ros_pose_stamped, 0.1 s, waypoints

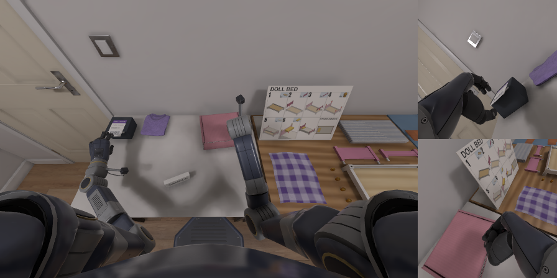R 529 -121 944, 52 38 -76, 19 -92 -33, 0, tips 21 44 80, 17 48 125, 6 44 74, -10 40 66, -22 39 60. L 497 493 880, 74 30 -60, -63 3 -77, 43, tips 15 -18 125, 24 -75 126, 6 -76 126, -10 -40 66, -22 -39 59. Base. Head 0 56. Camera 104 1 1488, 56 0 -83, 0 -100 0
right_pose: {position: {x: 0.5287, y: -0.1214, z: 0.9445}, orientation: {x: -0.938, y: -0.045, z: -0.287, w: 0.189}}
right_gripper: {position: 0.0000}
right_thumb: {thumb_x: 0.0210, thumb_y: 0.0444, thumb_z: 0.0803}
right_index: {index_x: 0.0174, index_y: 0.0485, index_z: 0.1248}
right_middle: {middle_x: 0.0061, middle_y: 0.0439, middle_z: 0.0743}
right_ring: {ring_x: -0.0098, ring_y: 0.0399, ring_z: 0.0661}
right_little: {little_x: -0.0220, little_y: 0.0391, little_z: 0.0595}
left_pose: {position: {x: 0.4967, y: 0.4926, z: 0.8801}, orientation: {x: -0.667, y: 0.595, z: -0.199, w: 0.402}}
left_gripper: {position: 0.0432}
left_thumb: {thumb_x: 0.0149, thumb_y: -0.0176, thumb_z: 0.1245}
left_index: {index_x: 0.0236, index_y: -0.0755, index_z: 0.1258}
left_middle: {middle_x: 0.0060, middle_y: -0.0760, middle_z: 0.1259}
left_ring: {ring_x: -0.0096, ring_y: -0.0405, ring_z: 0.0659}
left_little: {little_x: -0.0217, little_y: -0.0392, little_z: 0.0595}
base: {forward: 0.0000, left: 0.0000, turn_left: 0.000}
head: {pan: 0.000, tilt: 0.978}

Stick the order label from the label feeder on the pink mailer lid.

right_pose: {position: {x: 0.5315, y: -0.1310, z: 0.9467}, orientation: {x: -0.938, y: -0.048, z: -0.287, w: 0.186}}
right_thumb: {thumb_x: 0.0222, thumb_y: 0.0448, thumb_z: 0.0815}
right_index: {index_x: 0.0174, index_y: 0.0483, index_z: 0.1248}
right_middle: {middle_x: 0.0061, middle_y: 0.0433, middle_z: 0.0737}
right_ring: {ring_x: -0.0099, ring_y: 0.0405, ring_z: 0.0662}
right_little: {little_x: -0.0220, little_y: 0.0392, little_z: 0.0595}
left_pose: {position: {x: 0.4968, y: 0.4957, z: 0.8772}, orientation: {x: -0.669, y: 0.591, z: -0.198, w: 0.404}}
left_gripper: {position: 0.0434}
left_thumb: {thumb_x: 0.0150, thumb_y: -0.0174, thumb_z: 0.1245}
left_index: {index_x: 0.0235, index_y: -0.0742, index_z: 0.1257}
left_middle: {middle_x: 0.0059, middle_y: -0.0752, middle_z: 0.1258}
left_ring: {ring_x: -0.0096, ring_y: -0.0395, ring_z: 0.0648}
left_little: {little_x: -0.0214, little_y: -0.0396, little_z: 0.0591}
base: {forward: 0.0002, left: -0.0007, turn_left: 0.000}
head: {pan: -0.003, tilt: 0.979}
